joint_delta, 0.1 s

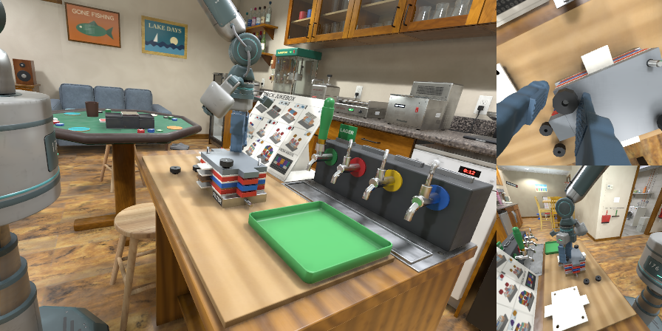R joints 21 47 92 0 40 -158, 593 -222 119, 1 -1 -100, -69 -73 0, 41. Torso joints 258. Camera 228 -828 295, 53 79 -30, 84 -53 10

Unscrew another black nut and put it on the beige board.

R496494514505494779500
